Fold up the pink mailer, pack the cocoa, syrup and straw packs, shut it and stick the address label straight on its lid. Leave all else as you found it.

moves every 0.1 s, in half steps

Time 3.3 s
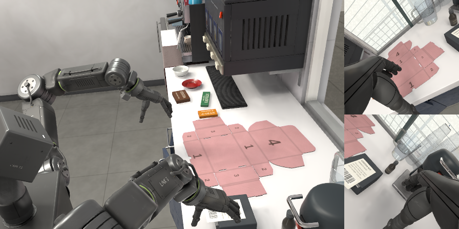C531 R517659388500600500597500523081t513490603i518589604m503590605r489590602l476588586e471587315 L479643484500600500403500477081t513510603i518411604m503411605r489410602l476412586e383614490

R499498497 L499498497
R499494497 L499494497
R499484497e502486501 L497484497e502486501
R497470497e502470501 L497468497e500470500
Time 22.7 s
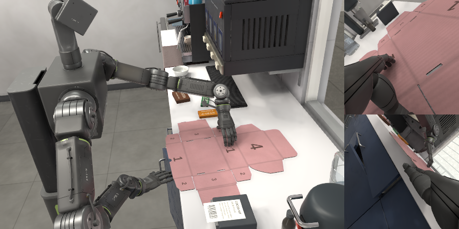C531 R470724481520595523563469571025t546587563i522620581m504629586r486621582l466604571e434659387 L542712544493600498485501599081t513531589i518390589m504389590r489389588l474395570e473655585

R516454503501498498500l500499500
R517438496501488498500r499500501l500501499 L496508498
R527434492503478497500 Lm500501502
R537428490505472498500r499501499l500501499 Lt501500501
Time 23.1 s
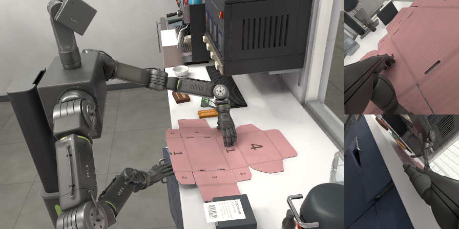C531 R474715481519595525558468575025t546587563i522620581m504629586r485621583l467603572e438653384 L542712544494600497485502599081t513531588i518390589m503388589r489389588l474395570e473655585

R545422491505472498500 Lm500502503
R550412495505478498500 Lt500500501
R555404499503484497500r500501499
R563400505503490499500 Lm500503503
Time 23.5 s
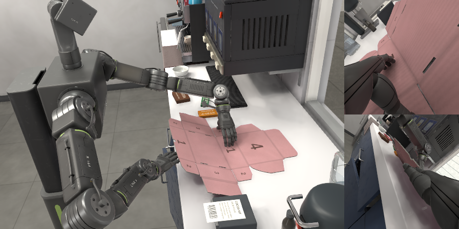C531 R483700480517594530546465582025t546587563i522620581m504629586r485622582l467603573e445641381 L542712544494600497484502599081t514532589i518390589m503388590r489389588l474395570e473655585

R570402508l499501498
R577408513500500500500l499501498 Lt498499501m500503504
R583418515500504500500
R579434514e548476516 Lm500504504
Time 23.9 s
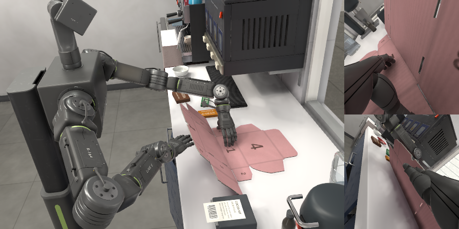C531 R496684482516594530545466582025t546587563i522620581m504629586r485622582l467601574e453633382 L542712544494600497484502599081t513531589i518390589m503388590r489389588l474395570e473655585

R575448512500502500500l498502496
R569458512l498502495
R561466511l498503495 Lm501505503
R541478506l498503494
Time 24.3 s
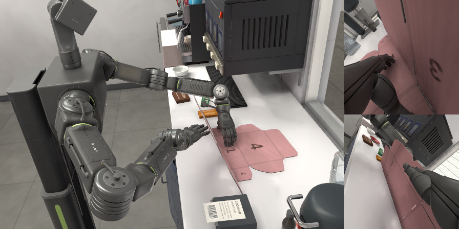C531 R508675484516594530546466582025t546587563i522620581m504629586r485622582l467601574e461630385 L542712544494600497484502599081t513531589i518390589m503388591r489389588l474395570e473655585

R514494502l498503493
R464518493l498504493
R420542488l499504493 Lm500505503
R396562484502498501500l499502495 Lt498499500
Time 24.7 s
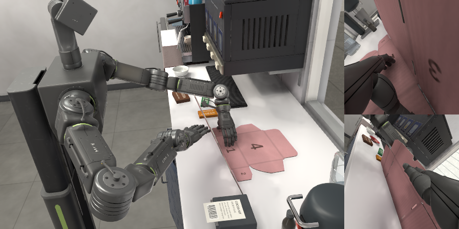C531 R505678483517594530546466582025t546587563i522620581m504629586r485622582l465605568e458631384 L542712544494600497484502599081t513531589i518390589m504388590r489389588l474395570e473655585

R394574483504496500500 Lm500506504
R398582485507494499500
R401586486508492497500l500501500
R411570484509488495500l500500501
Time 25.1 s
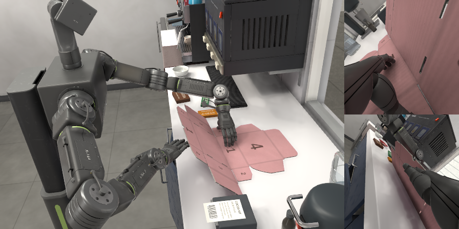C531 R487691480517592534543462582025t546587563i522620581m504629586r485622582l465606565e447635380 L542712544494600497484502599081t513531588i518390589m503388590r489389588l474395570e473655585

R425546483511482494500l501499504 Lt498499501
R456514486506480496500l501498504 Lm501507504
R486490492500484500500
R510474496497488501500l501498503
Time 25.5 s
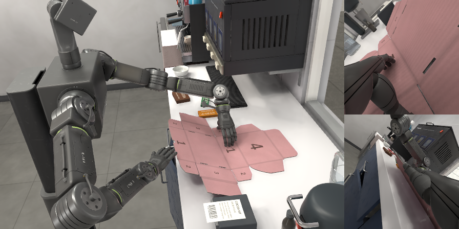C531 R478696478516590540533457584025t546587563i522620581m504629586r485622582l466604569e442634378 L542712544494600497484502599081t512531588i518390589m503389590r489389588l474395570e473655585

R516468498497490501500
R518466499497488501500
R516468498497490501500
R512478498
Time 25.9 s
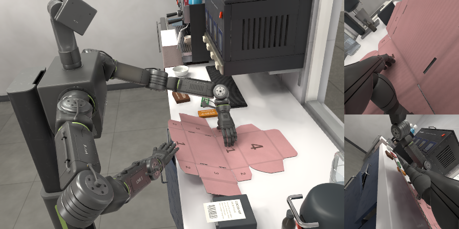C531 R481690477513591540528458587025t546587563i522620581m504629586r485622582l467603571e447626379 L542712544494600497484502599081t513531588i518390589m504389590r489389588l474395570e473655585

R506490501 Lt498499502m500507505
Lm500508505
hold
hold
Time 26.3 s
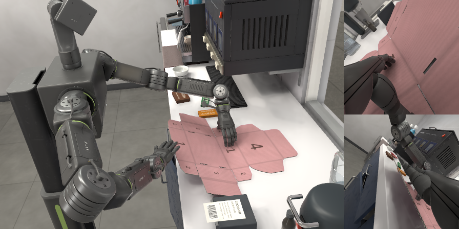C531 R482689477512591539527459587025t546587563i522620581m504629586r485622582l467603571e449623379 L542712544494600497484502599081t513531589i518390589m504389590r489389588l474395570e473655585

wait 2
R501500503
hold
Lt498499500m500509505
hold
R499500502
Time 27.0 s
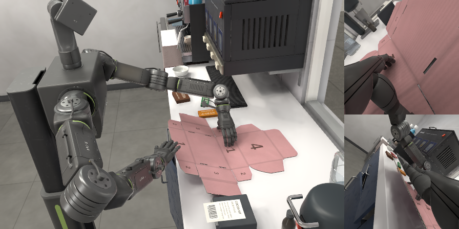C531 R482689477512591539527459587025t546587563i522620581m504629586r485622582l467603571e449624379 L542712544494600497484502599081t513531589i518390589m503389590r489389588l474395570e473655585

hold
hold
R516504504490504504500
R538512507476508510500
R558516512467510512500 Lm500509505
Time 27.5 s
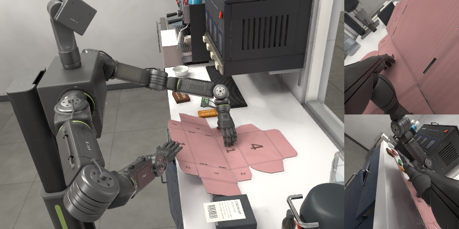C531 R484690478510594534530465589025t546587563i522620581m504629586r485622582l467603571e452624380 L542712543494600497484502599081t512531588i518390589m503389591r489389588l474395570e473655585

R565516515462512512500
R566516528462514512500
R563518546467514512500
R563518572471516512500
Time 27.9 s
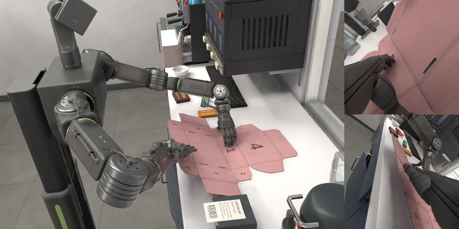C531 R496694481504599511539488591025t546587563i522620581m504629586r485622582l467603571e468624389 L542712543494600497484502599081t513531588i518390589m503389591r489389588l474395570e473655585

R560518595476516511500e617506613 L497508503m500510505
R560518610478516510500 L497480503t498499502
R557516617479516508500 L499440502501496503500e504472526
R554520614482516507500 L504426506497488503500t500499501e502466536
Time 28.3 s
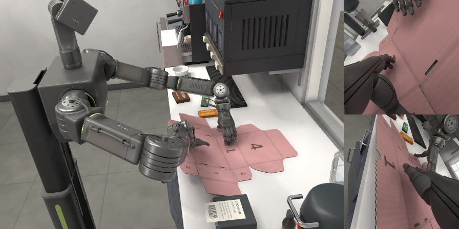C531 R507698498496600496548505588025t546587563i522620581m504629586r485622582l467603571e488625411 L542708544493600497484502599081t511531590i518390589m503397595r489389588l474395570e473654587

R548522603482516506500 L507436509489476506500t501500499m500495498
R540536575488514503500 L508462512483468508500t502501499m500492496
R531550544495512502500 L512478514479462508500t501501499m500492496
R520552519501510498500 L514488513479462508500
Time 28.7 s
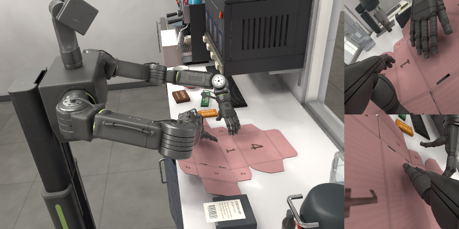C531 R515704513491599488555515582025t546587563i522620581m504629586r485622582l467603571e496628430 L544700546491599487467509594081t513531589i518390589m503391592r489389588l474395570e472652592

R506544507507510494500 L514488513479462508500
R497534503509512493500 L514488513479462508500
R492530503510512491500 L514488513480460507500
R492526503513510490500 L513488514478460506500
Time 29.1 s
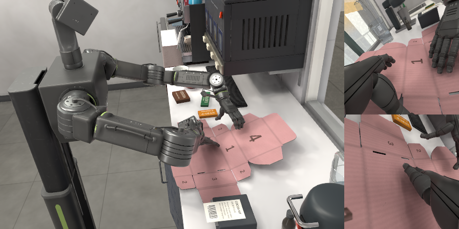C531 R516711515494600493561510579025t546587563i522620581m504629585r485622582l467603571e495636430 L547698548491596472445518581081t513531589i518390589m503389591r489389588l474395570e468654595

R492522503516508487500m500500499e485536485 L513490514479460508500
R493522501517506485500 L514490513479462508500
R495522502518504484500m500498502 L514490513479460508500
R496522500514504488500m500499502 L513490514477460508500
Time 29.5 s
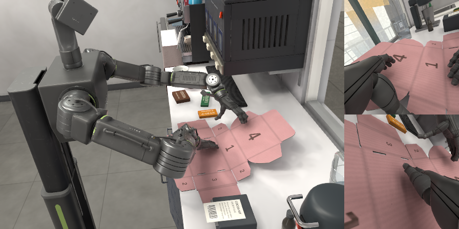C531 R515714516503600503565496576025t546587563i522620581m504630583r485622582l467603571e492643427 L550696550494590458426524562081t513531589i518390589m503389591r489389588l474395570e464656598

R496520500 L513488514477460508500
R498516499m500497503r500498502 L513488514480462507500
R498512499m500496505r500498502 L514490513480462507500
Rm500495506r500498501 L514492513479462508500
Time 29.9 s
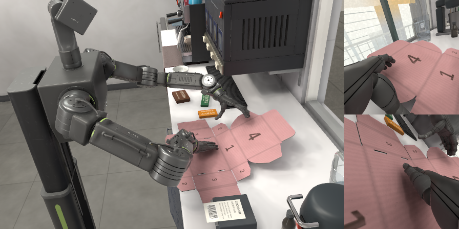C531 R515716516507599508566490575027t546587563i522621580m503632582r485623581l467603571e490647425 L553693552502584446412527539081t513531589i518390589m503389591r489389588l474395570e460658601

Rm500496505 L513490514479460508500
R498508499m500495506r500498502 L514488513479460508500
Ri500498502m500494507 L512490512477460508500
Rr501497504 L516492513477462508500
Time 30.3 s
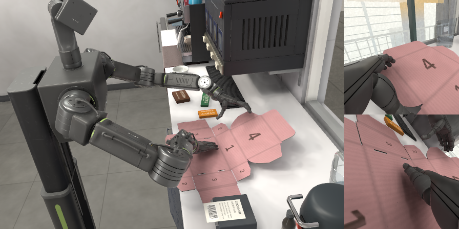C531 R515716516507599508565489575027t546587563i522621580m504632582r485623580l467603571e490647425 L556692554512576437404526512081t513531589i518390589m503389591r489389588l474395570e457659604

Rm500493508r500498502 L517496516477462508500
Ri500498502m500492508r500498502 L530512528479462508500
Ri500498503m500492509r500498503 L545530543478460506500
Rr500499502 L561552556478462506500
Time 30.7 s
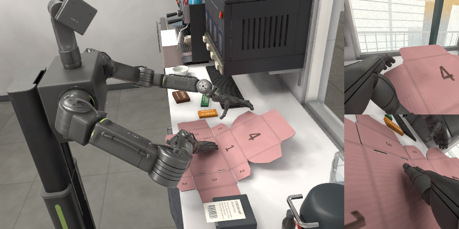C531 R515716516507599508565489575026t546587563i522621581m504631583r485622581l467603571e490647425 L562693559525568431403521486081t513531589i518390589m503389591r489389588l474395570e457660603

Rm500493508r500498503 L572564565476462505500
Rm500492509 L557556550482470506500
Ri501499501m500491510 L530534528
Rm500490510
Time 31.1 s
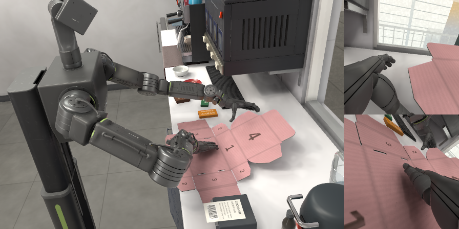C531 R516716516508599508565489575026t546587563i523621581m504631583r485622582l467603571e489647425 L572702568535561429407515467081t513531589i518390589m503389591r489389588l474395570e462664593

Rm500490510r500499501
Rm500490511
Ri500498501
Rm500489511r500498502 L501502487490498498500
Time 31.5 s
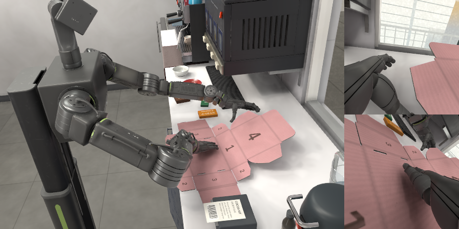C531 R516716516508599508565489575026t546587563i523620581m504631584r485622581l467603571e489647425 L572702568536561429407515466081t513531589i518390589m503389591r489389588l474395570e462664592

L501508472477494497500
Ri500498503m500489511 L500508459467492497500
Ri500499502m500489511 L497502455462490497500
Ri500498503m500488512 L492494453461494494500
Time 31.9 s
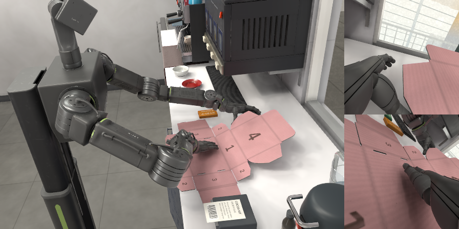C531 R516716516508599509565489575025t546587563i523620582m504630584r485622582l467603571e489647425 L573703562540547422409510460081t512531589i518390589m503389591r489389588l474395570e462668587

Ri500499501 L486488451461500494500
L479482448462508493500
L473478447464512493500
Rm500487512 L465474450470516494500
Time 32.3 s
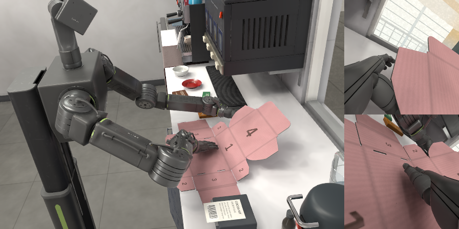C531 R516716516508599509565488575025t546587563i523620582m503630584r485621582l467603571e489647425 L570700553539526412408504461081t511531589i518390589m503389591r489389588l474395570e459674581

Ri499499501 L458470456476520496500t502500499
Rm500487513 L451470462484522497500
L447472462490524498500t502501500e474508526
Ri500500501 L443480461494524498500
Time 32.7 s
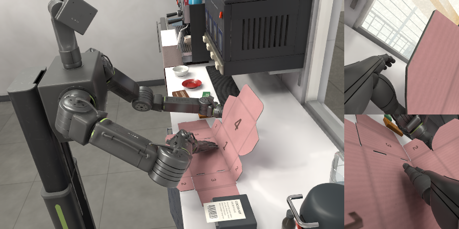C531 R516716516508599509565488575024t546587563i522619582m503629585r485621583l467603571e489647425 L561694547527515405404502473081t513531588i518390589m503389591r489389588l474395570e454677583

Ri501500500 L443486461496522498500
Ri501500500m502488512r501500500 L442500458503520499500
Ri501499501 L443510456512516498500t500499500
Ri500501499m503488511 L445522455518512499500t499500500
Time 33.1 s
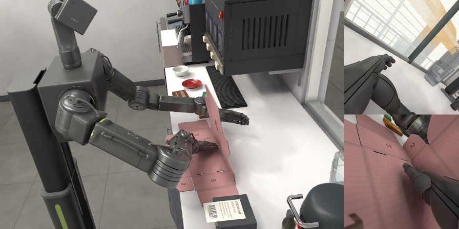C531 R516716516508599509566488574025t546587563i523620582m502629585r486621582l467603571e489648425 L551693540514515402401503487081t514530590i518390589m503389591r489389588l474395570e449678587

Rm503487512 L449528461520514500500t499501499
L463526474515510500500
Rm503487512r499500500l499500500 L480514485509506499500
L509496508496496498500t498502498
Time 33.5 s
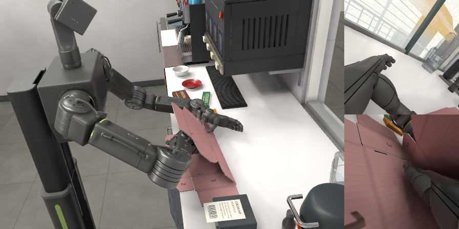C531 R515716516508599509566488574026t546587563i522621581m502630584r486621583l469600574e489648425 L544697535507525403400504494081t515530590i518390589m503389591r489389588l474395570e446678590

Rr499501499l497502498 L537476531483486499500
Rm504486513l497503497 L561472545478478500500t496503497
Rr499501499 L577480550482474501500
Rl500500499 L578498553493472501500
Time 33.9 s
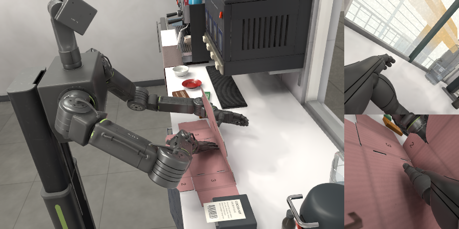C531 R516716516508599509566488574025t546587563i522621581m503629585r485622582l466604571e489647425 L553693541517515403401503483081t512531589i518390589m503389591r489389588l474395570e450678586

Rm503486513 L571510558504468502500t499502498
Rr500499501l501500500 L548512566517472501500
L521504578530480502500t500502499e503472549
L503494586540488502500t501501499
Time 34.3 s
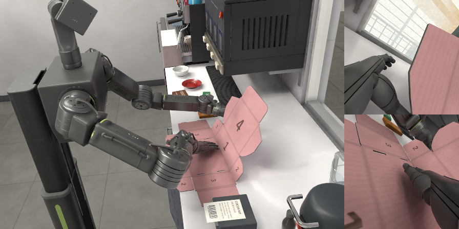C531 R516716516508599509566488574025t546587563i522621581m504629585r485622582l466604571e489647425 L563695552532523408405504468081t512531589i518390589m503389591r489389588l474395570e454675587

L493490588542492503500t501500500
Rm503485513 L493492567533496503500
L496494535
hold
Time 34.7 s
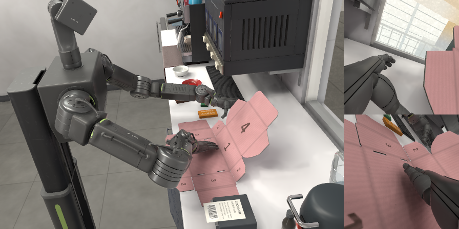C531 R516716516508599509566488574025t546587563i522621581m503629585r485621582l467603571e489647425 L562694565534542416406509466081t513531589i518390589m503389591r489389588l474395570e452669598

hold
Rm503485513
Rm503485514
L499500502
R494500498 L487500501503502499500
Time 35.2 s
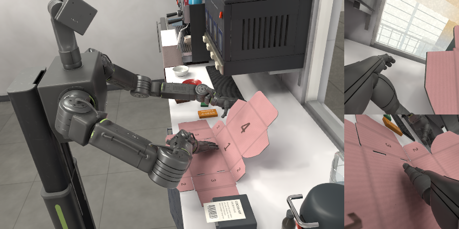C531 R516716516508599509566488574025t546587563i522621581m504629585r485621582l467603571e489647425 L562694565534542416406509466081t513531589i518390589m503389591r489389588l474395570e452668598

R493466497493500506500 L446500499509510495500
R479442487496500505500 L405498499516516494500
R449452461500498500500m502487510 L377496498518522493500
R417476434503496497500m499504496e464494422 L372492495521524492500
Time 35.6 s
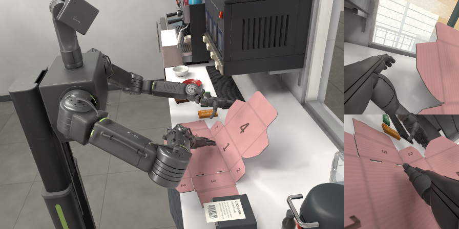C531 R511708512508599508566489575017t546587563i522621581m507614599r485621582l467603571e489644421 L547695565528549417404515476081t513531589i518390589m503389591r489389588l474395570e441668607

R401498417507494494500m498512490e442508406 L383494489521528492500
R398506413509492495500m497512489e428514404 L405498484524530490500
R398508413509492493500m498508492e415512403 L431500477524532490500
R397510415509492493500e407506406 L451502473526532489500
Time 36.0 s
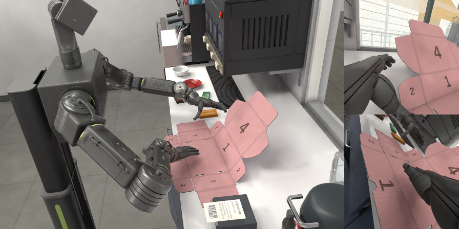C531 R493709497512598514562482576024t546587563i522621581m504627587r485621582l467603571e477646404 L530695562517559421403523496081t513531589i518390589m503389591r489389588l474395570e429666614

R395510414509492493500e399498409 L463502469526532489500
R396510417509494493500e393492415 L468504467528532490500
R397510419509494493500e390484425 L470504468528534490500
R403516431509496493500e401482441 L470502468528534490500
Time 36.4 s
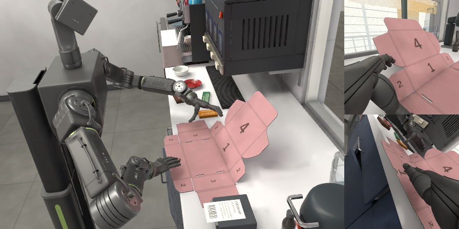C531 R475711483516597521558474577025t546587563i522621581m504628586r485621582l467603571e458645388 L524696557506572430406528520081t513531589i518390589m503389591r489389588l474395570e430664615

R416526453507500494500 L470502468529534488500
R431538477506504496500 L473504467529532488500
R452544495503508497500 L475504466528532490500
R471548503503510499500 L479506463528532490500
